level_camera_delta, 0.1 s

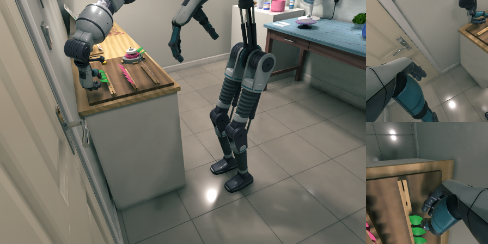R -486 513 1203, 9 46 88, -41 82 -39, 15, tips 21 40 153, 34 76 155, 9 76 154. L 26 250 822, 27 96 12, 87 -30 39, 119, tips 22 14 152, 30 -130 154, 6 -130 154. Base. Camera 1398, -4 56 83, 100 7 0

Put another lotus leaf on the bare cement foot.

R500506501499500500501t500500500i500500500m500499500 L501500500 B500500500
